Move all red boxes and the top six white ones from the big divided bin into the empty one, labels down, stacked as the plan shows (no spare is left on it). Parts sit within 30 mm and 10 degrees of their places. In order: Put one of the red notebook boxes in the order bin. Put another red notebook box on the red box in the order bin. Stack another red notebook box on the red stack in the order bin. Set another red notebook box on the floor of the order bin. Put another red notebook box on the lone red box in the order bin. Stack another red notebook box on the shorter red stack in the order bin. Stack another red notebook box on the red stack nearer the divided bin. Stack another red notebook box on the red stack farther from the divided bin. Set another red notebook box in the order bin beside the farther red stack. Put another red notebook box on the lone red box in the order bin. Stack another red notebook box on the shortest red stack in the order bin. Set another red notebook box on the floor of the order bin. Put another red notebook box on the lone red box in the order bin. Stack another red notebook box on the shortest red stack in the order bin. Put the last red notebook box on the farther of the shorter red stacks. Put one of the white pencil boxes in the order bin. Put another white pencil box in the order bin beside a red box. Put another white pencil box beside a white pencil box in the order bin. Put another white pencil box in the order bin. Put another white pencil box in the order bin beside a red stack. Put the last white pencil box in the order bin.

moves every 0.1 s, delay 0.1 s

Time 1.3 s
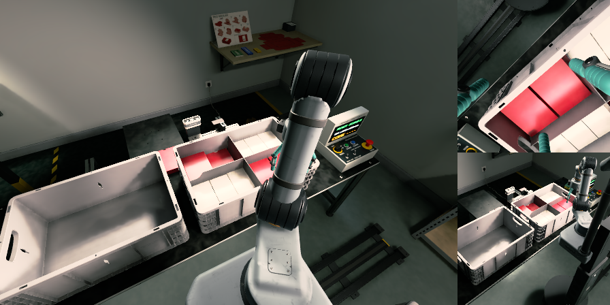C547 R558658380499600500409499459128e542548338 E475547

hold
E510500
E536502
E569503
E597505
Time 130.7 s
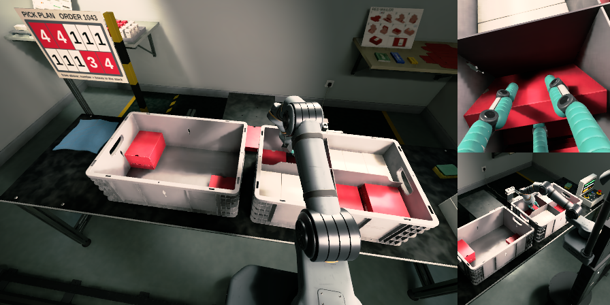C549 R592685400558581490524471407048e550592359 E510549

hold
hold
R498500500
R496492500
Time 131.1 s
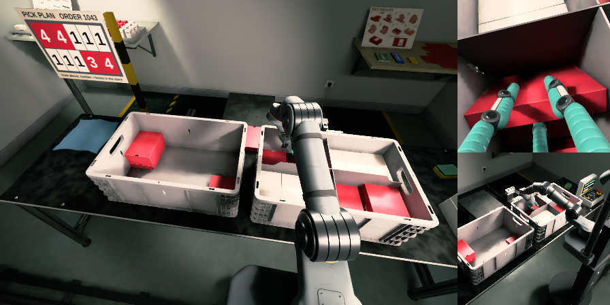C549 R592685400559580490524471407046e550592359 E510549

R494482501
R496473501
R496469501
R497462500
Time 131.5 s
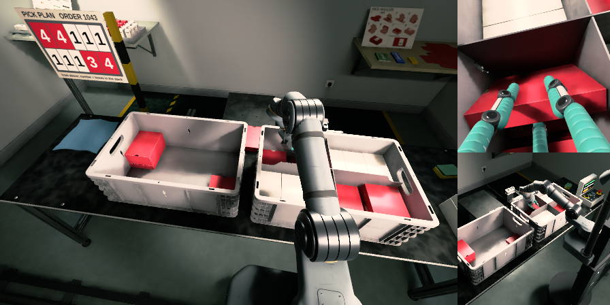C549 R590678400558581490525471407045e549588357 E510549

R498455501
R499449500
R499446500
R499444500
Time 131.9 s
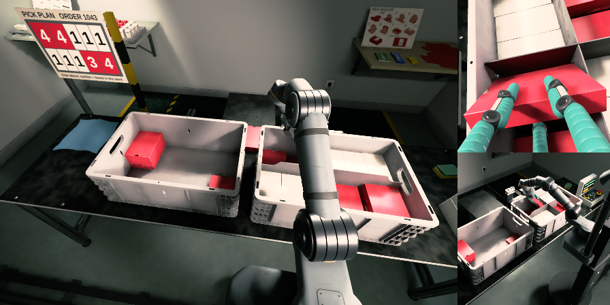C549 R589660400557581490525471408045e549578353 E510549

R498445499
R492451491
R483459482
R474475470
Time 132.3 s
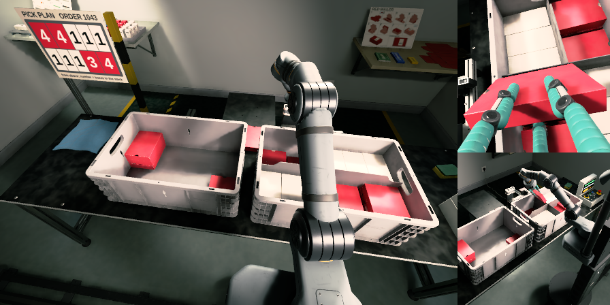C549 R587637399557582490525472407045e547570347 E510549

R467491462499499499500
R465500458
R465502457499500500500
R466502458
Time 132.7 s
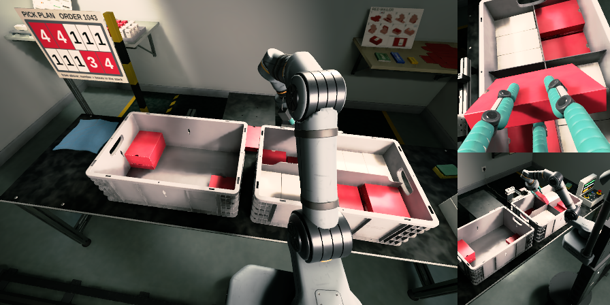C549 R574630384558581492526472408045e541557334 E510549

R468502461499500501500
R473502468
R481501477499500500500
R490501488
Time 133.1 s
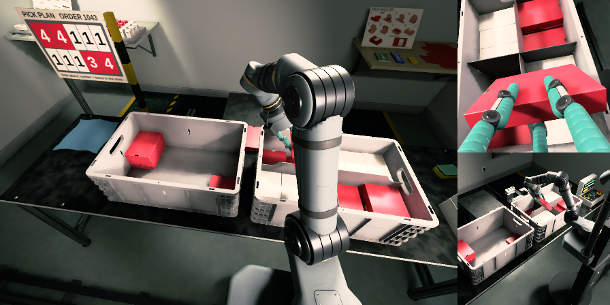C549 R561631368558581492527472408045e536550322 E510549

R497501496
hold
R500500500
B500501500
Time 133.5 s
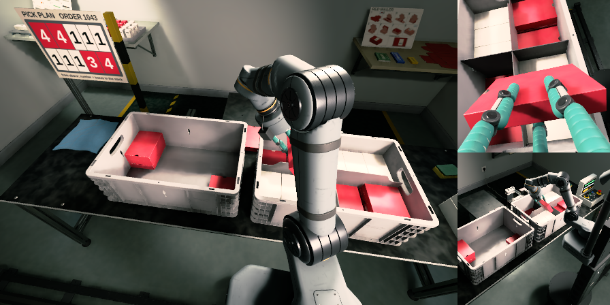C549 R558631365558581492527471408045e534549321 E510549

B500507500
B500517500
B499529500
B499541500
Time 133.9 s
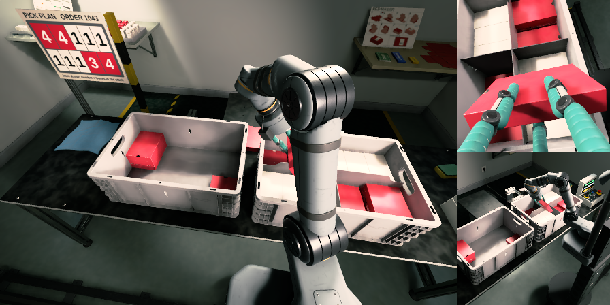C549 R558632365558581492527471408045e533549321 E510549

B499551500
B498558500
B498562500
B498564500
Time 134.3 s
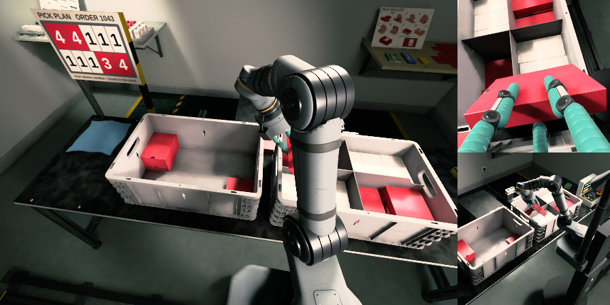C549 R558632365558581492527471408045e534549320 E510549

B498564500
B498562500
B498557500
B498550500
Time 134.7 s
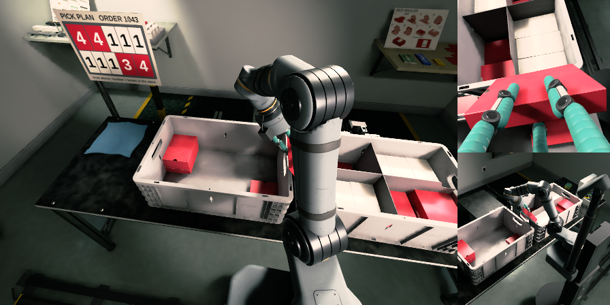C549 R558631365558581492527471408045e534549320 E510549

B499540500
B499529500
B499517500
hold
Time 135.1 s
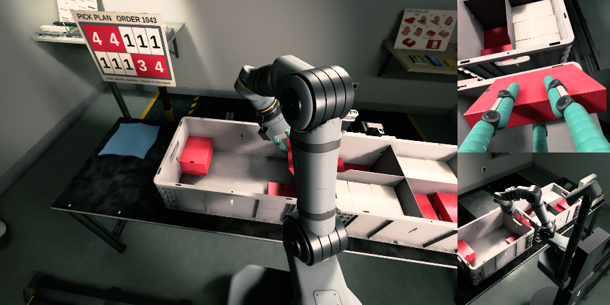C549 R558631365558581492527471408045e535549320 E510549

hold
R503515498 B500500500
R502531496
R500543494500500500500
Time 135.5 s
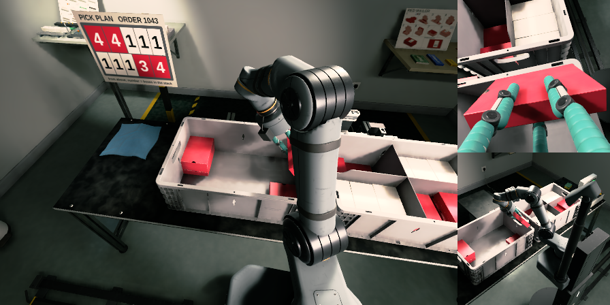C549 R558634365558581492527471408045e534550321 E510549

R501549492
R503552492
R502551494
R501546497
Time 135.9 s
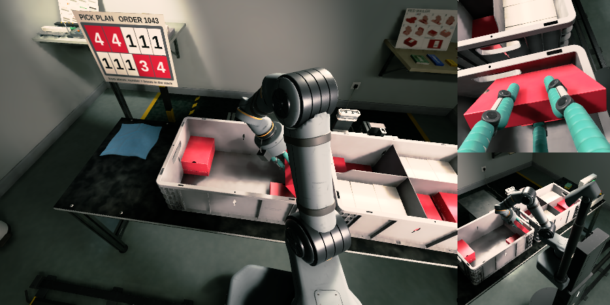C549 R560654362559580492527471408045e532555329 E510549

R501540498
R502530499500500502500
R502523499
R501519499
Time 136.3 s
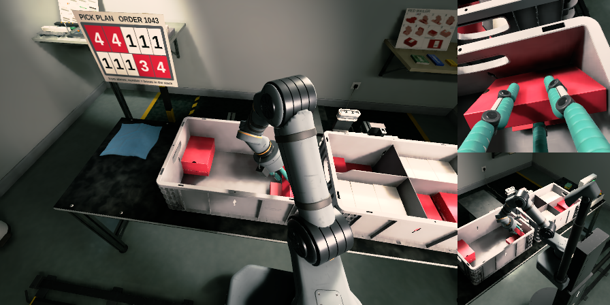C549 R561672361558581492527471408045e530563338 E510549

R501518499
R501518500
R502517500
R501510500
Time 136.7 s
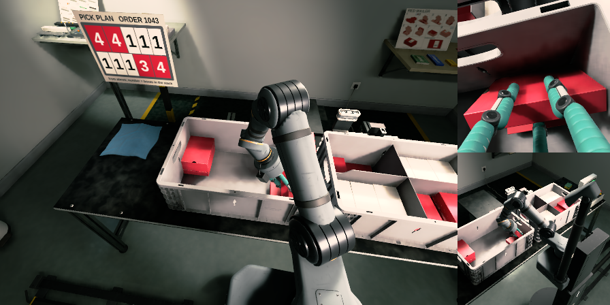C549 R561681361558581492527471408045e529568343 E510549

hold
R500499499
hold
R500500500499500500540
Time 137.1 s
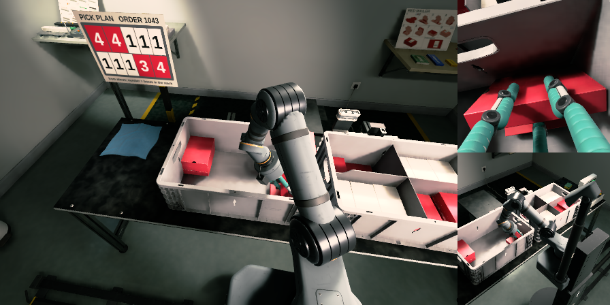C549 R562683361558581492527472408045e528570344 E510549

R499500500500500500540
R499501500500500501540
R499501500500500501540
R500501501500500501540
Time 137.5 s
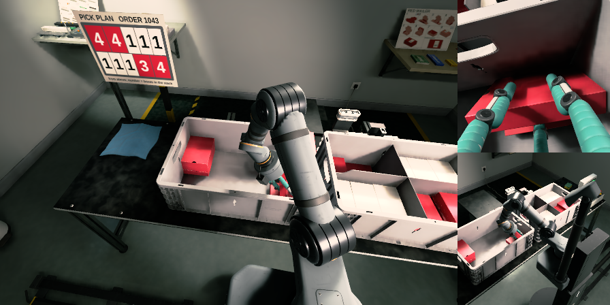C549 R562684361557582492527472408059e529570344 E510549

R499501501500500501540
R499501500500500501540
R499501500500500502540
R499501500500500502534
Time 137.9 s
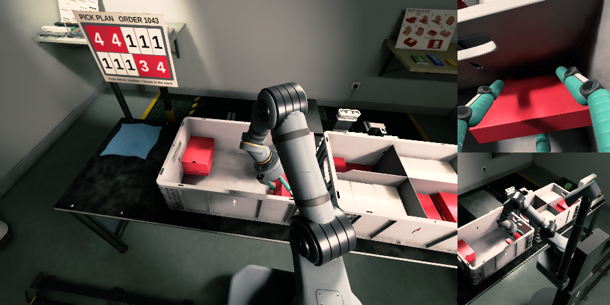C549 R561684361556583492528472408094e529570344 E510549

R499504500501500503500
R498507500501500504500
R499511500501500505500
R500514499501500506500
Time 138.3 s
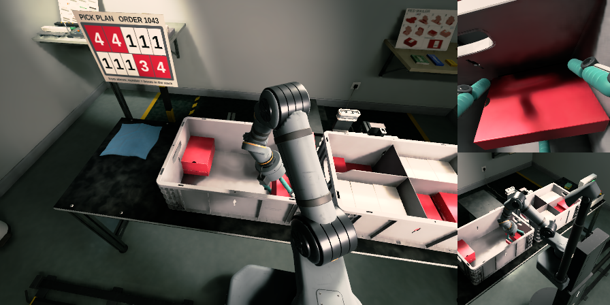C549 R561686362552585493529474408128e530570344 E510549

R501517499500500506500
R502519500500500505500
R503520500501500503500
R504519499
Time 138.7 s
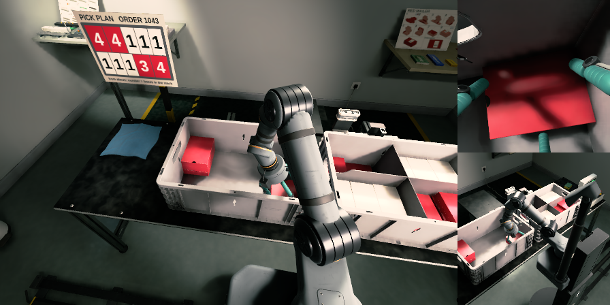C549 R561693361546589493531477408128e534573347 E510549

R503513499
R500505500
R498502500
R494500501500500500500
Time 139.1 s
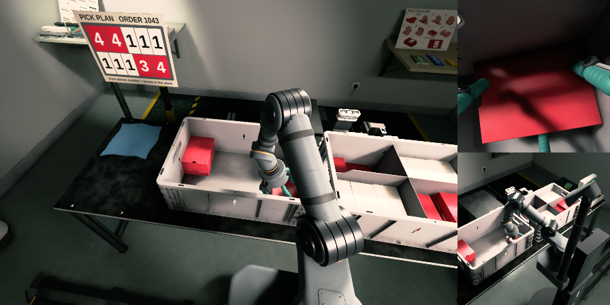C549 R561698361544589494531478408127e534576349 E510549

R491498502
R489497502
R487494502
R487489502
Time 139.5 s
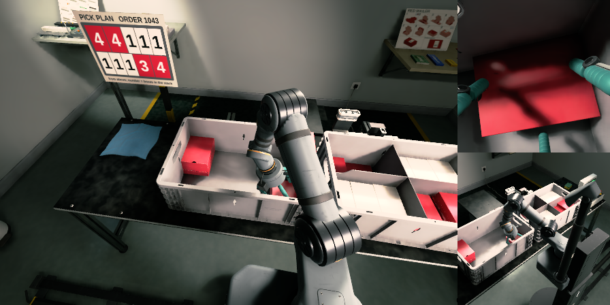C549 R558698362544589494531478408128e532576349 E510549

R491479503500500501500
R494469505500500502500
R495459506500500503500
R493453506500500503500
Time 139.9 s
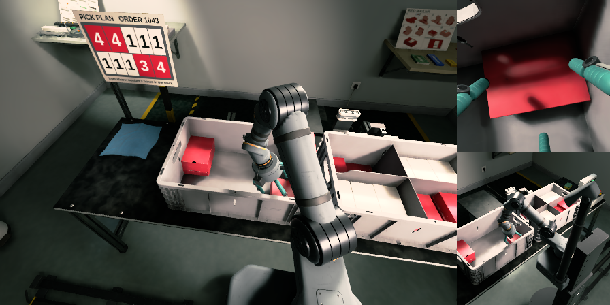C549 R554689363543590494532479407128e531570344 E510549

R493450506500500503500
R493449507500500503500
R494449507500501503500
R497450505500501503500
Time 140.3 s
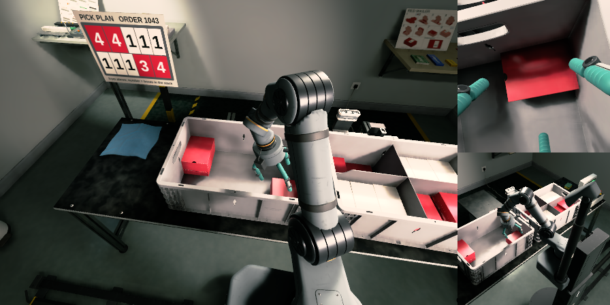C549 R551668366538592495533481407128e535557332 E510549

R509457496500501501500
R524466487500501498500
R535478479499501496500
R539488477498502495500
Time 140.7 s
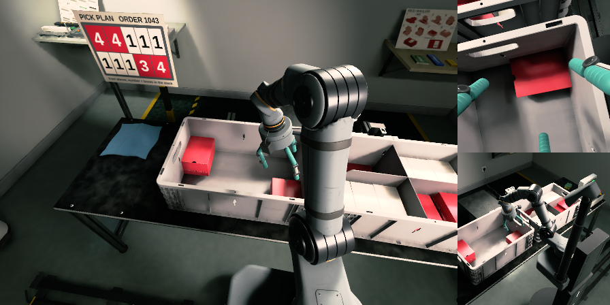C549 R554649364536593496533483407128e541549320 E510549

R533494480498502495500
R524497486
R512499492499501498500
hold
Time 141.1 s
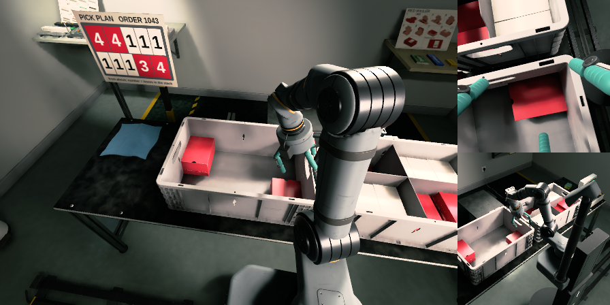C549 R567646356540591494530480407128e547546313 E510549

R500500500
hold
hold
B500496500
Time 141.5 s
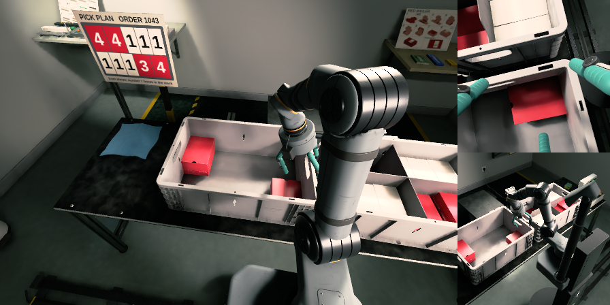C549 R568646355541591493529479407128e547546313 E510549

B500490500
B501481500
B501474500
B501466500
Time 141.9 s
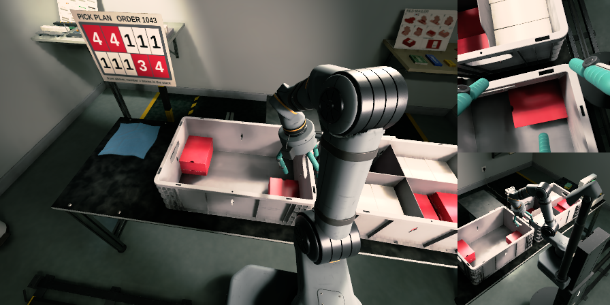C549 R568646355541591493529479407128e548546313 E510549

B501460500
R501500500 B501454500
B502448499
B502443499
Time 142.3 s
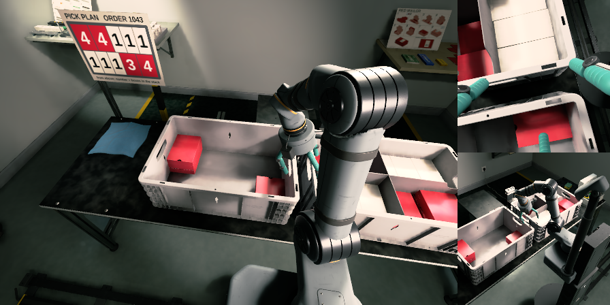C549 R568646355541591493529479407128e547546313 E510549

B502439500
B502435500
B502432500
B503430500
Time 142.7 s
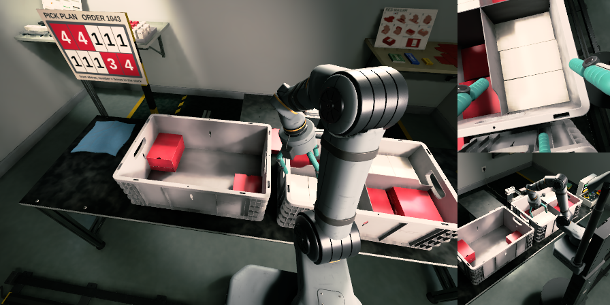C549 R568646355541591493529479407128e548546313 E510549

B503428499
B502428499
B502428500
B503430500
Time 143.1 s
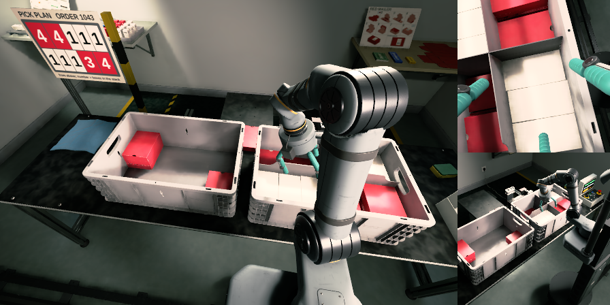C549 R568646355541591493529479407128e547546313 E510549

B503432500
B502434499
B502438499
B502442500
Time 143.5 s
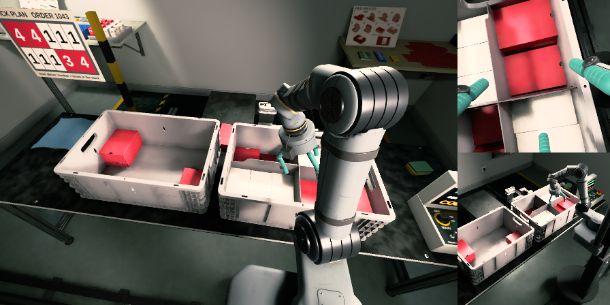C549 R568646355541591493529479407128e547546313 E510549

B502447500
B502453500
B501459500
B501466500
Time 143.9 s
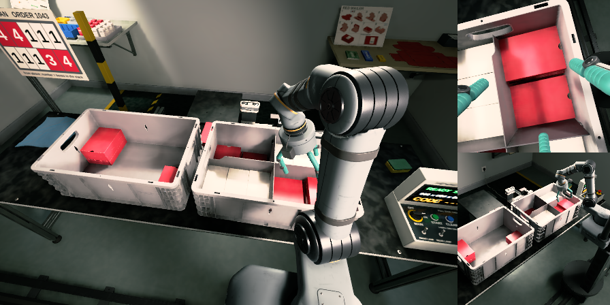C549 R568646355541591493529479407128e547546313 E510549

B501473500
B501480500
B501487500
hold
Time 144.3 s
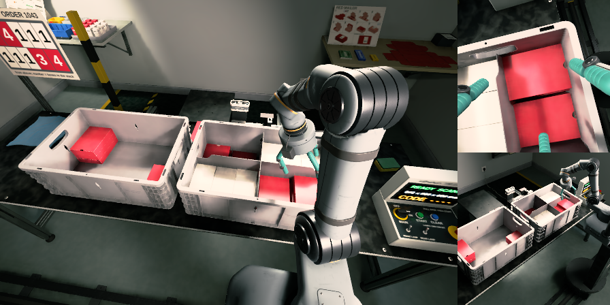C549 R568646355541591493529479407128e547546313 E510549

hold
hold
hold
hold
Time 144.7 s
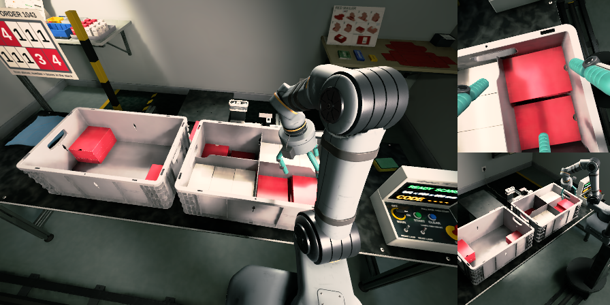C549 R568646355541591493529479407128e548546313 E510549

R495512501501500505460
R488524502502500511460
R483533503502500515460
R481538503503500518460
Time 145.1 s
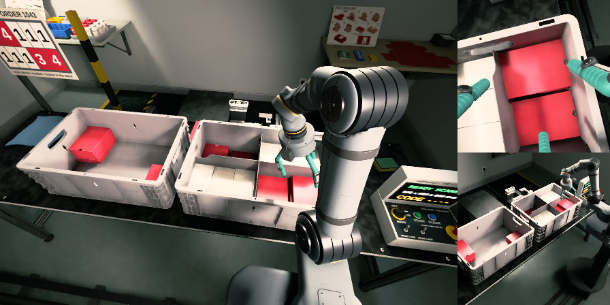C549 R566651356534594494531483406121e549546314 E510549

R480540503504500519460
R482538503504500518500
R486535503503500515500
R490532502502500512500
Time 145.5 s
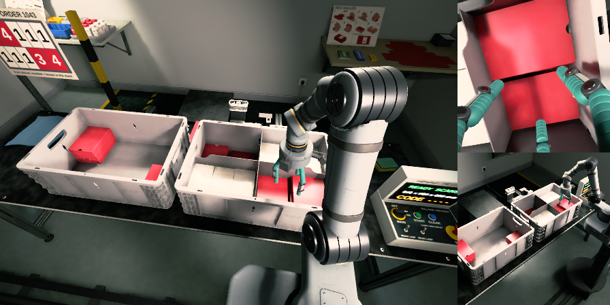C549 R558667357510599498534495406087e554549321 E510549

R496529501502500507500
R501526500
R504521499
R507514499
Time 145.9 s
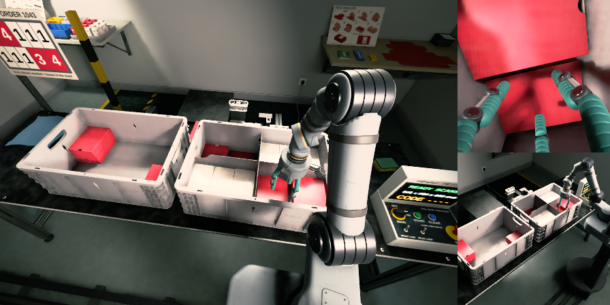C549 R555680358500600500534500406074e557555330 E510549

R510507498
R511502498
R507501498
R505501499
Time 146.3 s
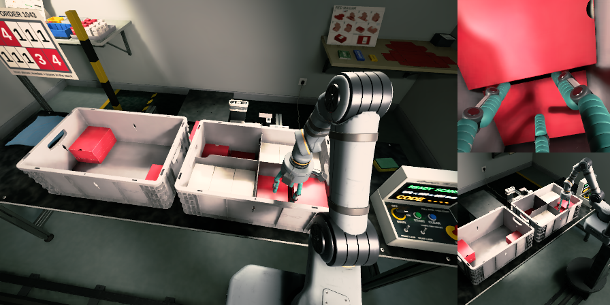C549 R559684357499600501534501406074e560557332 E510549

R505501499499500500500
hold
hold
R504498499499500497500
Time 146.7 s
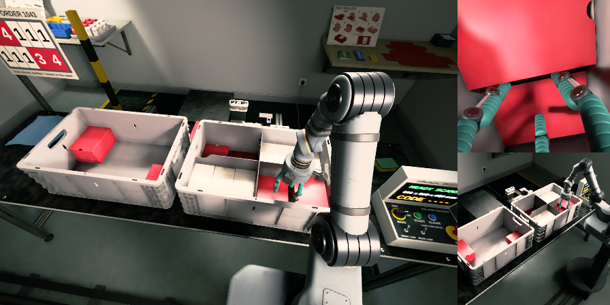C549 R559684357499600500534501406073e561557332 E510549

R504495499499500494500
R504493499499500492500
R504491499498500490500
R505488498497500487500
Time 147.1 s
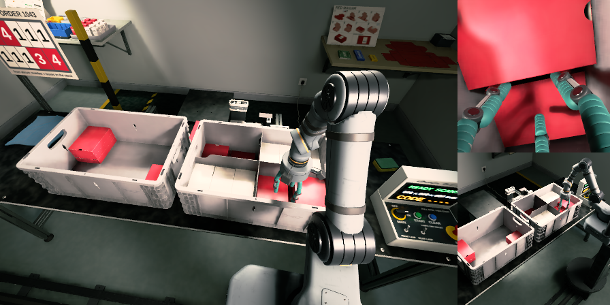C549 R559683357506600499534497406073e557556332 E510549

R507484498497500484500
R509482497497500483500
R511482497498501483500
R514483497498501483500
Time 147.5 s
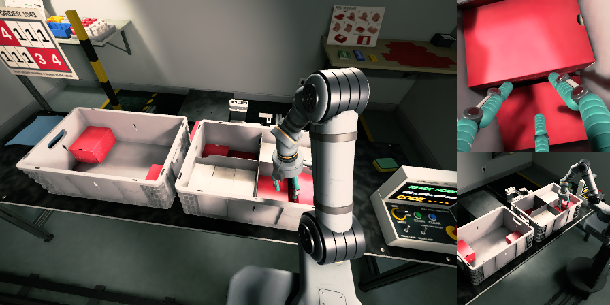C549 R560676357526596495533486407072e547555331 E510549

R517484496497501483500
R519485496497500483500
R520487496497500482500
R523489496497500482500
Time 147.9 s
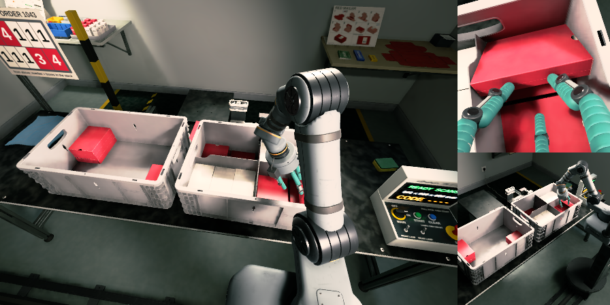C549 R565669356548587492528475407072e539556331 E510549

R524490496497501483500
R527493496497500483500
R527494496498500484500
R516493498498500487500
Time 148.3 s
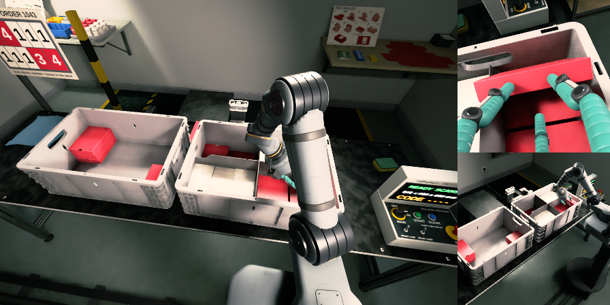C549 R573664354569572488520465409072e533560336 E510549

R505491500498500490500
R500493501
hold
hold
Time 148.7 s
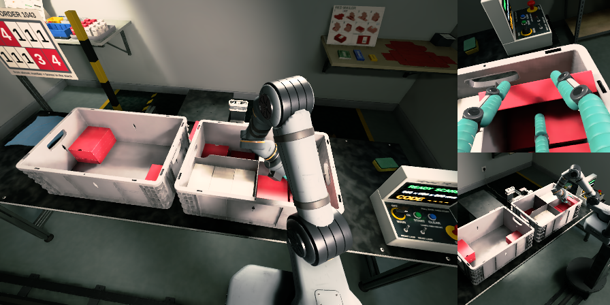C549 R577660354578561486515460410074e529564339 E510549

hold
R500501500
R502503499501500504500
R504505499502500508500
